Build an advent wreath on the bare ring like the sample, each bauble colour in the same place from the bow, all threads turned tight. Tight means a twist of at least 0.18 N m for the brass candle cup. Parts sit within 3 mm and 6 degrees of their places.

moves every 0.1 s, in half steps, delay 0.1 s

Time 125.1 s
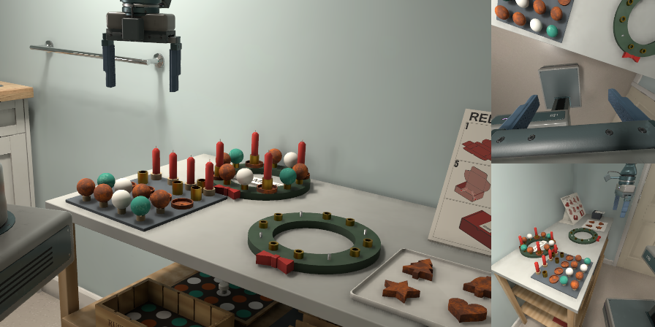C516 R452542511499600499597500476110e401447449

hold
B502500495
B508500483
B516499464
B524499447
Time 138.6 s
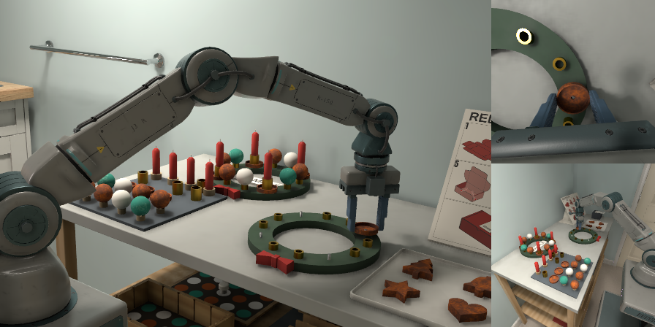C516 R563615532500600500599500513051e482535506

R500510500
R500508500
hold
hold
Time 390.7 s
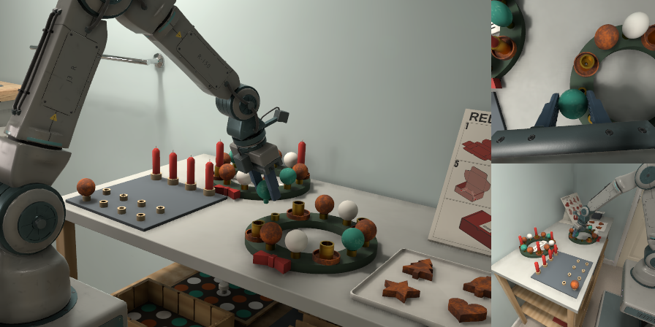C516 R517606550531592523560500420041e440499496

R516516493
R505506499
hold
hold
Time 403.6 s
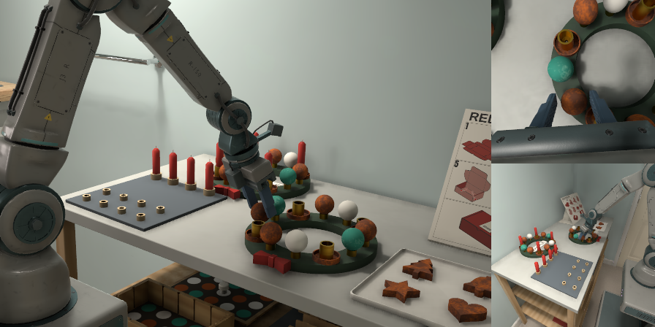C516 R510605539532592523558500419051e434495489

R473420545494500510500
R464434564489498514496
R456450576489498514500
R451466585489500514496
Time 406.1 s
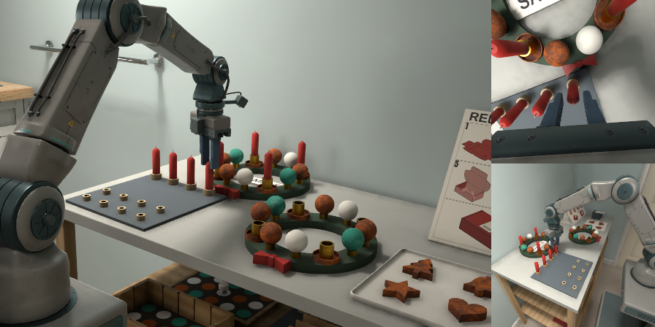C516 R479604594500600500559500419031e438512523

R500538500
R500528500
R500516500
hold
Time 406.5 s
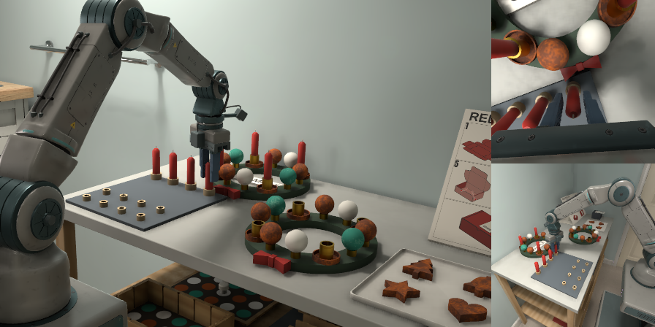C516 R479611594500600500559500419031e438514525

R500502500
R500500500500498500495
hold
R501500498500500500495
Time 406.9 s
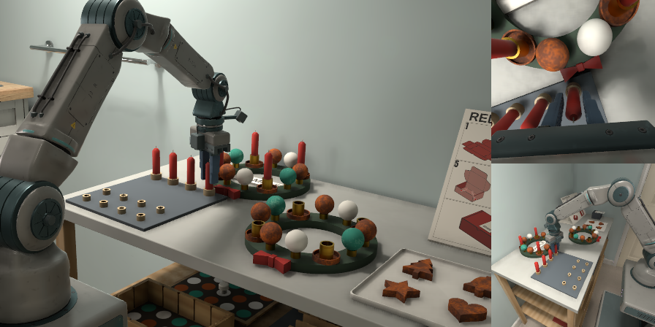C516 R479611594500600500560500420026e439514525

hold
R500500500500500500495
hold
R500498500500500500495
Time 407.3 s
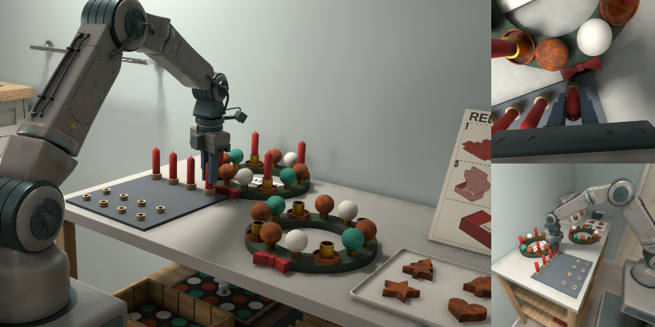C516 R479611594500600500560500420019e439514525

hold
hold
hold
R500484500
R500466500
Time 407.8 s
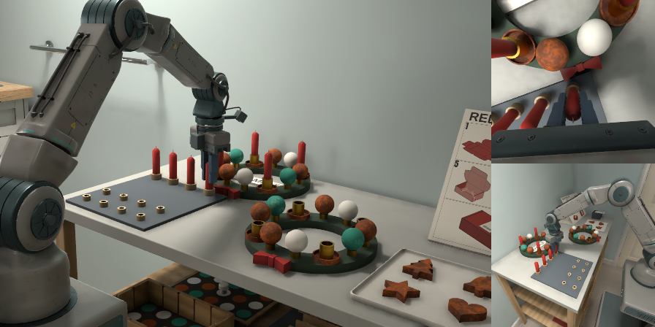C516 R479610594500600500559500420019e438513525

R500448500
R503444495
R520444467500504500500
R540448438500508500500
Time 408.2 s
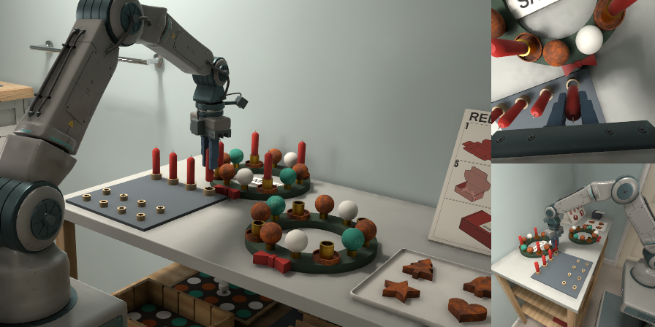C516 R480600592500600500559500419019e437510520

R552458417500512500500
R557466413500512500500
R559474409500510500500
R560478408500510500500
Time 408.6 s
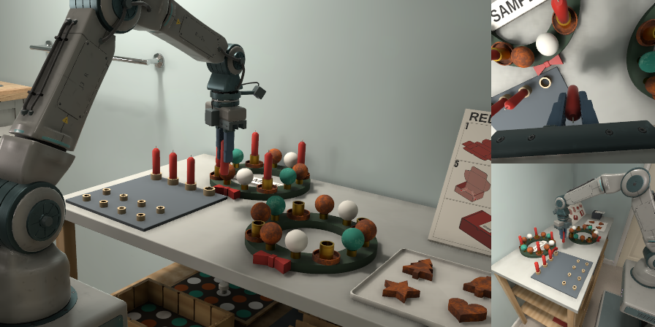C516 R492592574500600501552500415019e438503509

R560484408500512500500
R560486408499512502500
R558490407497510501500
R561494406498510499500
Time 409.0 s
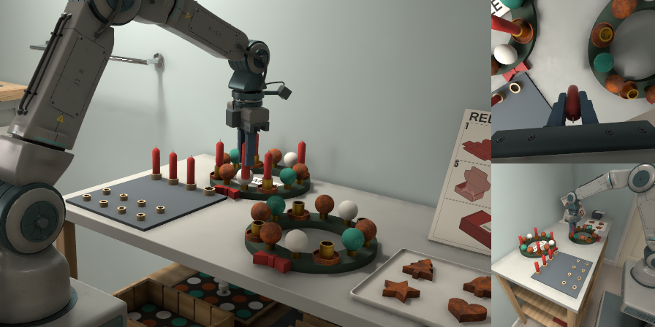C516 R504589555500600501545501411019e440500501

R561500406500510500500
R561502406500512500500
R560504408498512499500
R557506408498510499500
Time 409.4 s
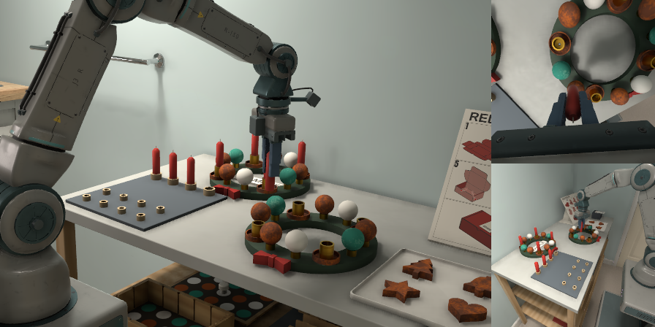C516 R516589536500600500538500408019e444500496

R560512408500510500500
R560514408500510500500
R560518408500510500500
R559522409498510499500
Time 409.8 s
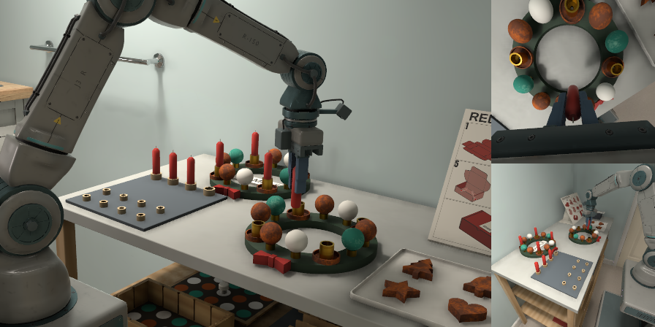C516 R529592517500600501532501405019e450501492

R555522416498510499500
R546524427500510500500
R534524448
R519528469500504500500
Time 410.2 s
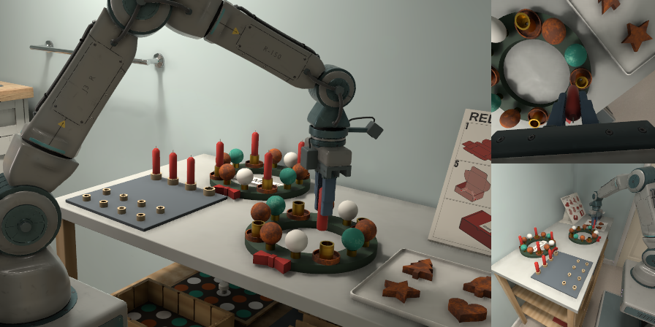C516 R538597502500600501525501403019e458505489

R507518488
hold
R500500500
hold
hold
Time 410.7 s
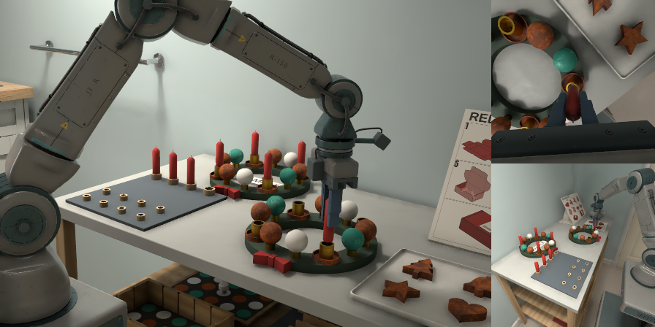C516 R539600501500600500525500403019e459505489

hold
R500502500
R500506500
R500508500
R500510500
R500510500
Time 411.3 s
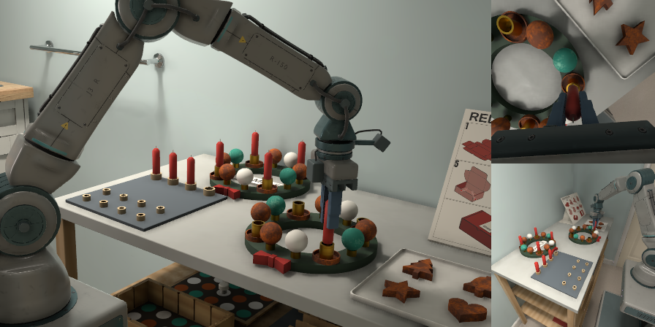C516 R539601501500600500525500403019e459506489

R500510500
R499510502
R499510502
R500510500
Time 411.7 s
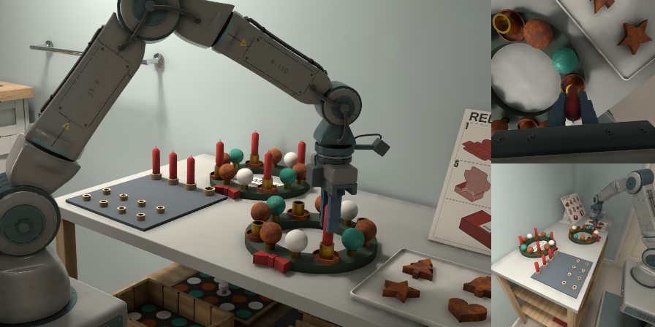C516 R539603501500600500525500403019e460506490

R500510500
R500510500
R500510500
R500508500
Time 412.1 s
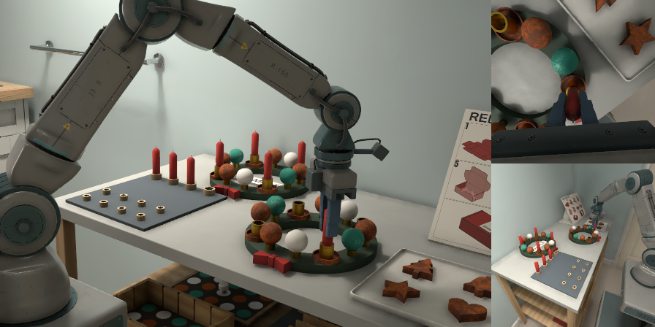C516 R539605501500600500525500403019e461507490

hold
hold
R500504500500500500513
hold
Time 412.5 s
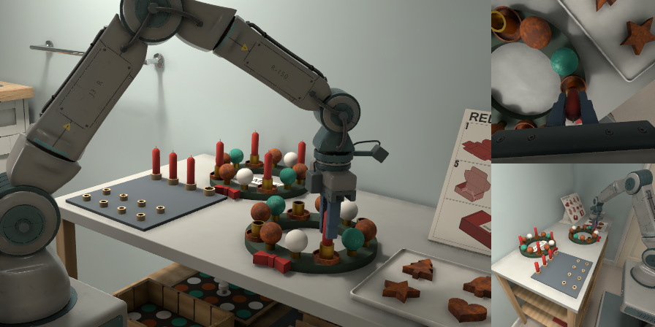C516 R539605501500600500525500403021e461507490

hold
R500498500
R500490500
R500476500
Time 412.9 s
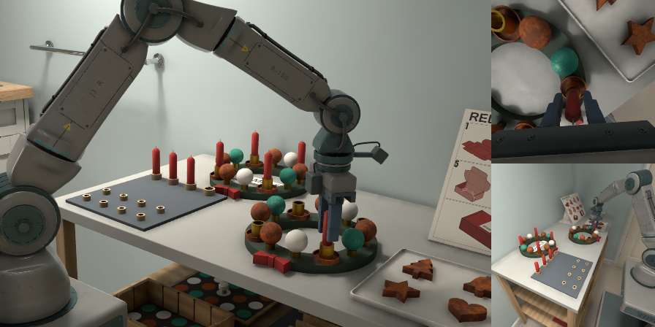C516 R539606501500600500525500403032e461507490

R498454499
R497426501
R493404508
R487394518500498500500
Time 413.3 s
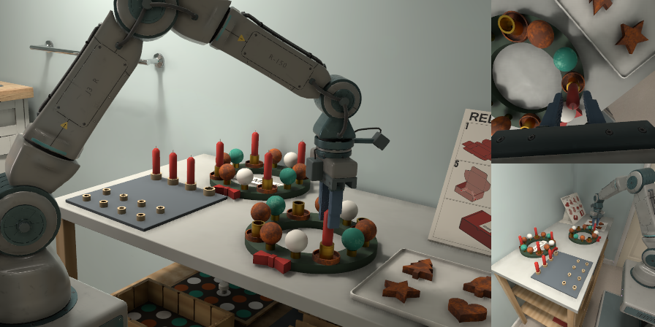C516 R539594501500600500525500403032e456503488

R475400534500496500500
R462412552500496500500
R451438571500496500500
R442466584
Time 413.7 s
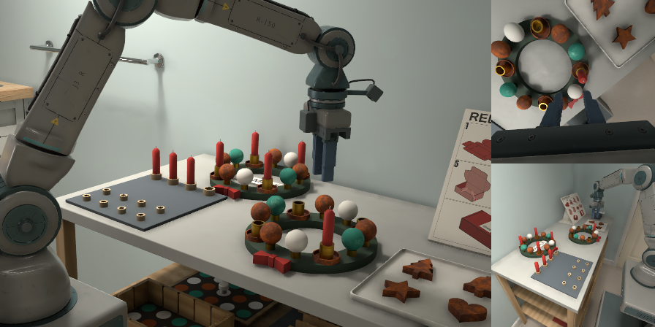C516 R533575509501600500527500404032e447499488

R436488590499496502500
R433496593
R433500593502496501500
R433500595
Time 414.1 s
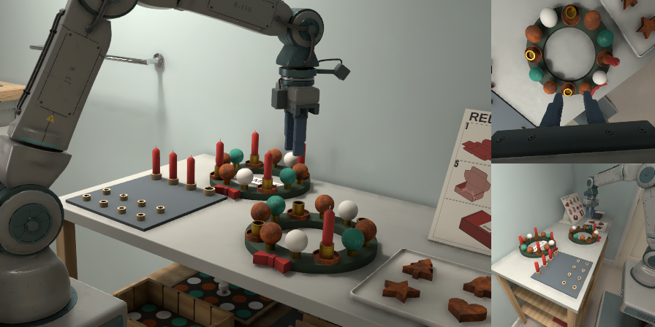C516 R520572528500600500529500404032e440497491

R434500594500496500500
R434500594500496500500
R434502594
R434502594502496501500
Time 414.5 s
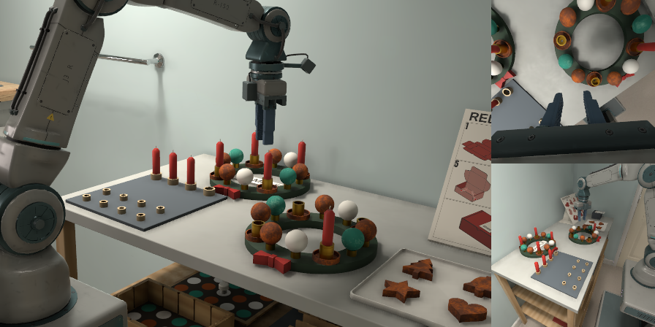C516 R506572547500600500532500405032e436497495

R434504594
R434508594500496500500
R434516594500496500500
R435522592
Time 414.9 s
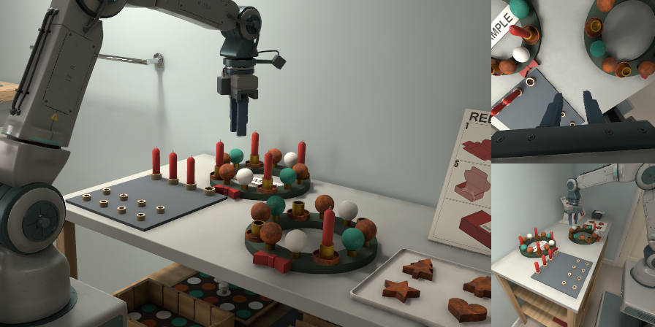C516 R493573566500600500534500406032e434499502

R436528590502496501500
R438534588
R438542588500496500500
R440546585500496500500
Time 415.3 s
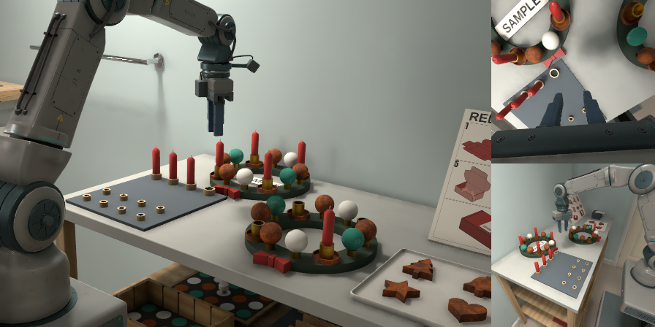C516 R479580584500600500536500407032e433504512

R443548580
R450550572502496501500
R462548556
R478544533
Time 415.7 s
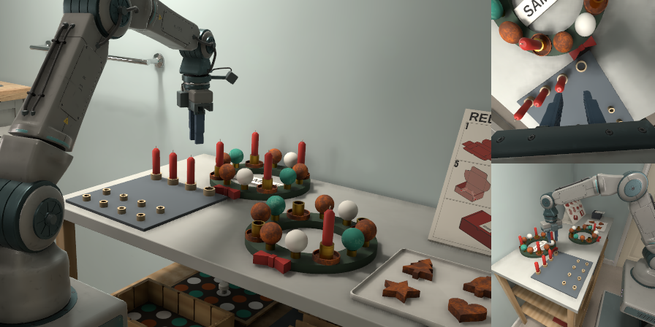C516 R468590600500600500539500408032e432510523

R489532514
hold
hold
hold
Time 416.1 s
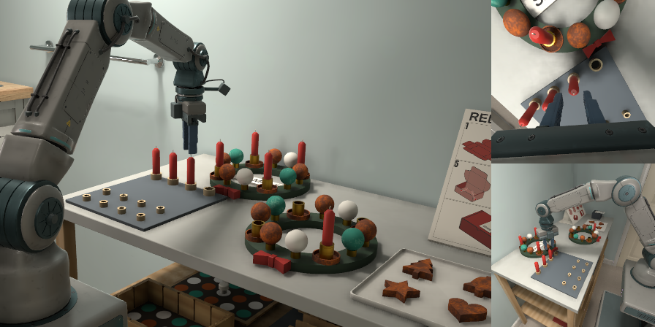C516 R466595603500600500539500408032e432512525

hold
R503512499
R505524499
R505534499
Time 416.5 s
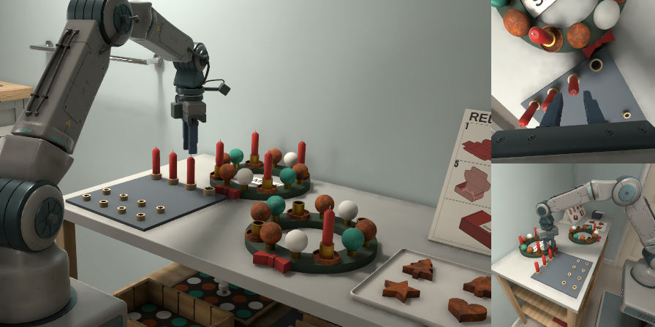C516 R466597603500600500539500408032e433512526

R503536499
R500538500
R500540500
R501538503501500498500
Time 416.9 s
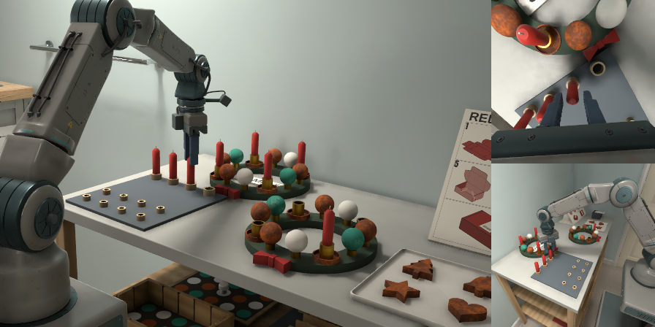C516 R467604603500600500539500408032e433514528

R500536500
R500528500
R500516500
R500506500
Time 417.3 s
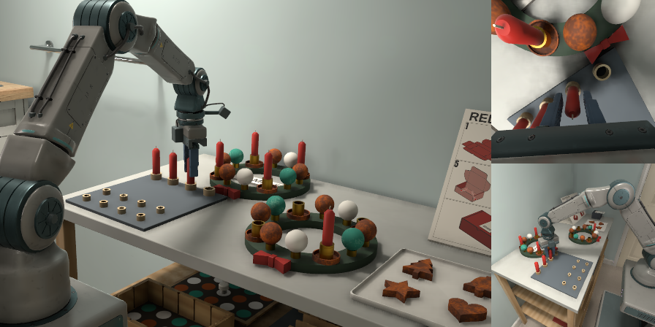C516 R467611603501600500539500408032e434516529

hold
hold
R500500500500500500495
hold
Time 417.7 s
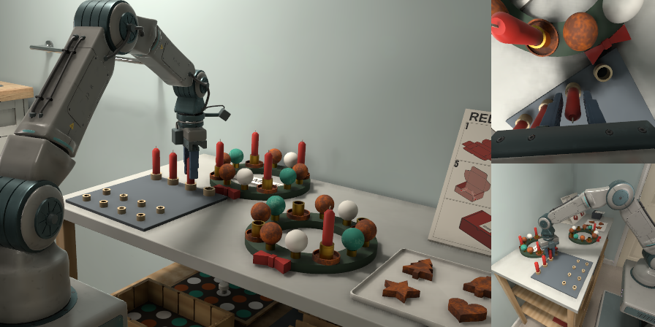C516 R467611603501600500539500408030e434516529

hold
R500498500500500500495
hold
R500500500500500500495
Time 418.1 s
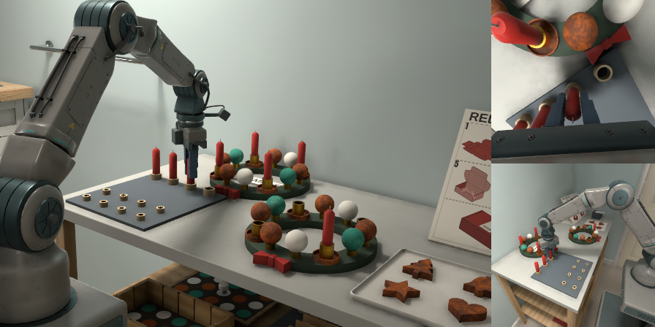C516 R467611603501600500539500408022e434516529

hold
R501500498500500500495
hold
hold
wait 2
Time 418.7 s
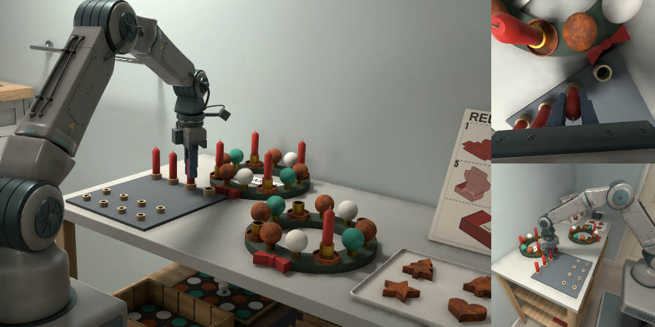C516 R467611603501600500539500408019e434515529

R500484500
R500464500
R500448500
R505444496
R533444476
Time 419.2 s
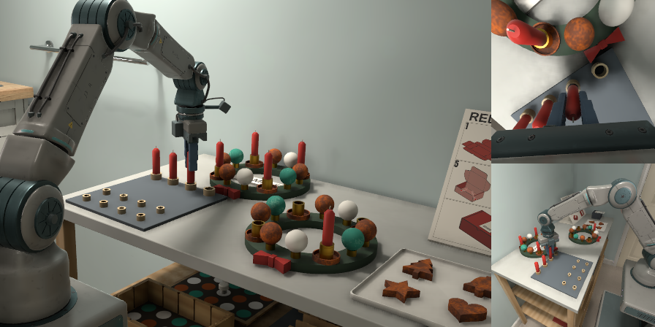C516 R467604603501600500539500408019e433513527

R564446452
R585458437
R590466432
R592474432
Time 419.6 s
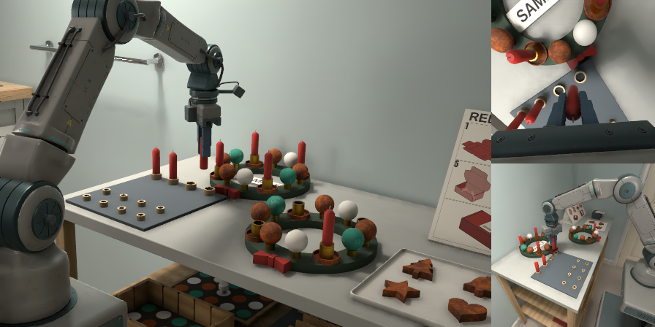C516 R480594593500600501539500408019e438509519

R593478430
R593484430
R594486428
R594490428
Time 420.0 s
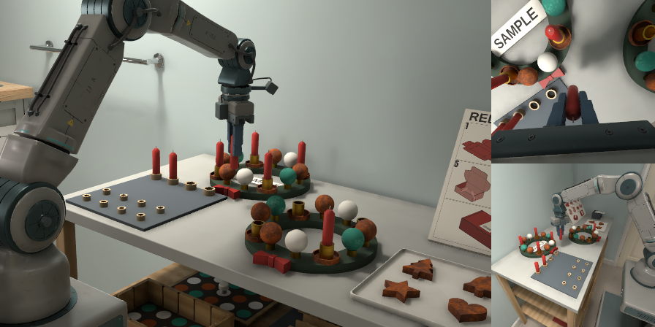C516 R499590579500600501539501408019e444508513

R594496428498500499500
R593500430
R594502428
R594502428
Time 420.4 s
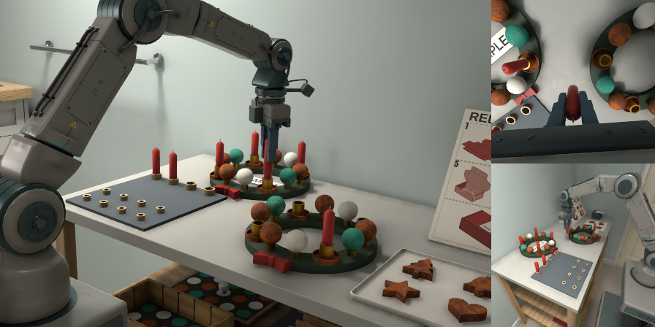C516 R518589565500600500539500408019e453510509

R596504429
R595508431
R594510428
R593512430
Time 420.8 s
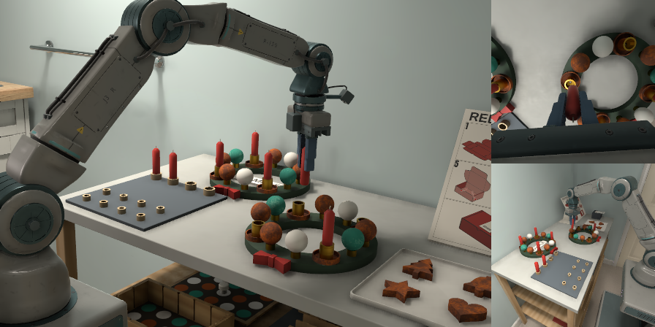C516 R538590550500600500539500408019e464516506

R591516431
R585522437
R576526443
R553532462
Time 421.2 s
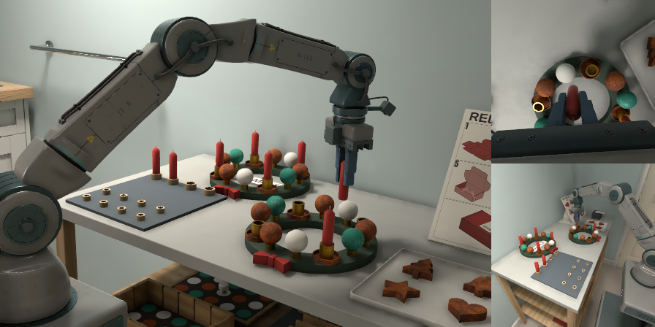C516 R556594536500600501539501408019e477525502

R530534478
R509524493
hold
R500500500
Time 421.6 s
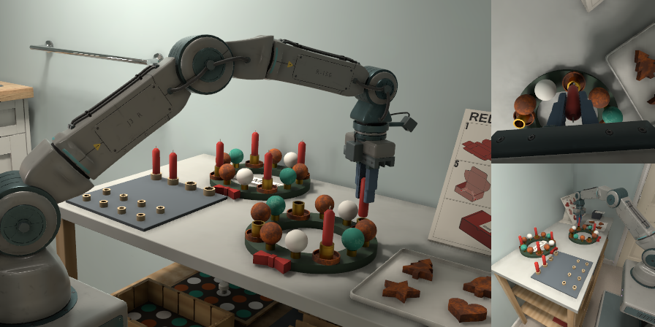C516 R562600532500600501539500408019e480528501

R500498500499500502500
hold
hold
hold
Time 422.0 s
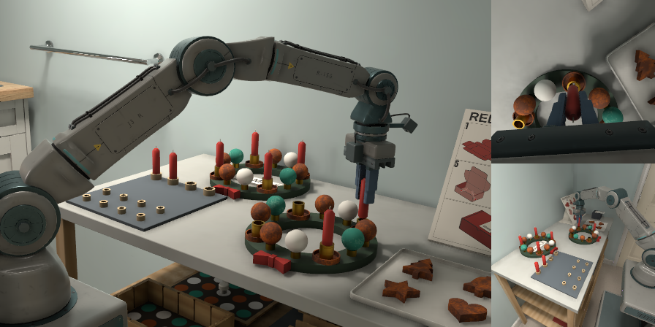C516 R562599532500600500539500408019e480529501

R501502498
R504508498
R501510498
R500510500
R500510500
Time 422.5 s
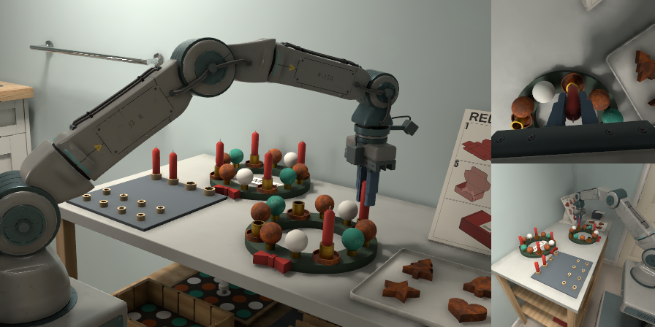C516 R562601532500600500539500408019e480529501

R500510500
R500510500
R500510500
R500512500
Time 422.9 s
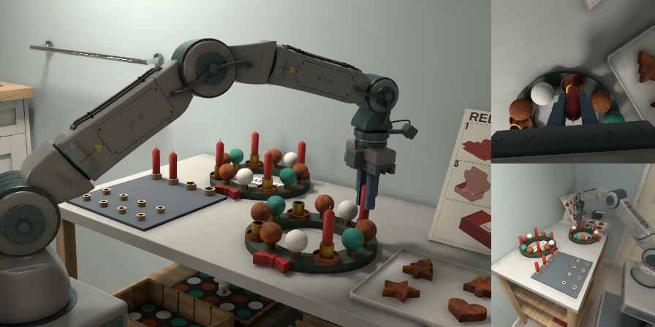C516 R562603532500600500539500408019e481530502

R500512500
R500510500
R500508500
R500506500
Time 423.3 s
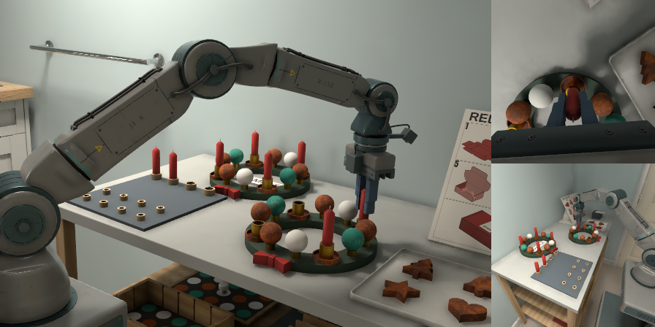C516 R562605532500600500539500408019e481530502

hold
hold
R500504500500500500513
hold
hold
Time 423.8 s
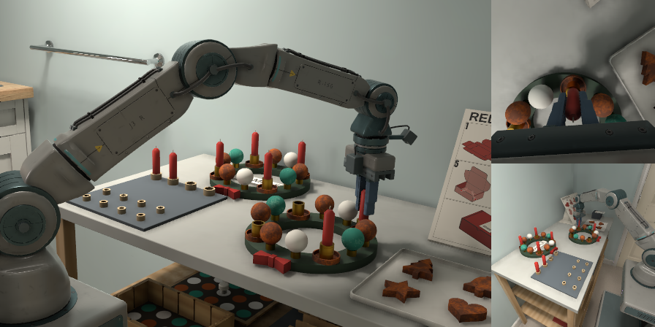C516 R562606532500600500539500408032e481530502

hold
R498492499
R500478500
R497452501
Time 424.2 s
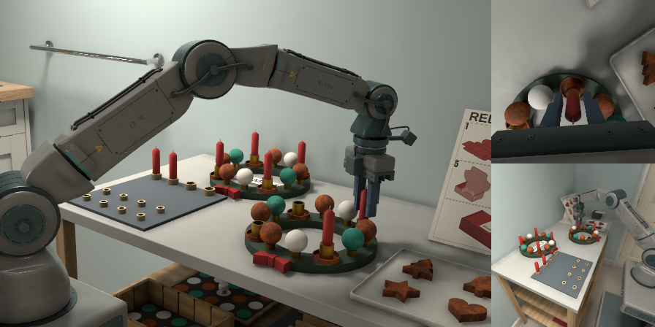C516 R562605532500600500539500408032e481530502

R493424500
R476406502
R455404505500498500500
R428424511
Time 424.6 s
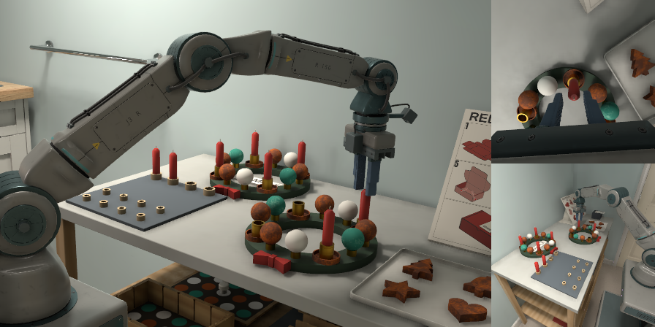C516 R559590532500600500539500408032e475523500

R405454515500498500500
R390482520500498500500
R387494528499496502500
R391500537
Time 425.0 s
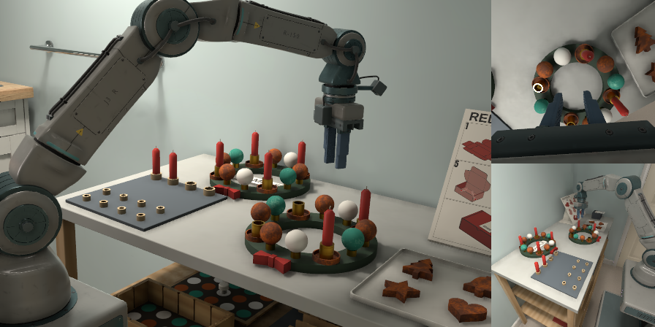C516 R539581536500600500540500409032e458508498

R396500549500498500500
R399500559500498500500
R404500566
R410504572499498502500
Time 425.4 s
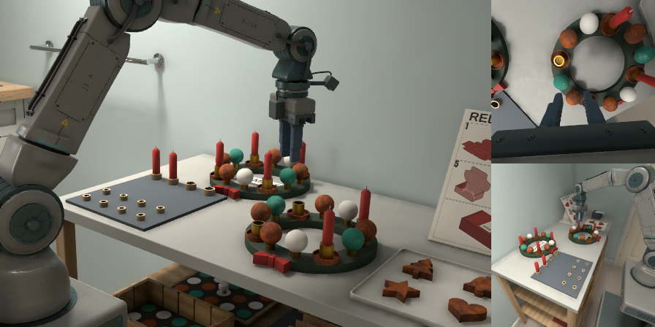C516 R518581546501600500542500409032e446501498

R412506576
R413510579502498501500
R417512581502498501500
R420514583
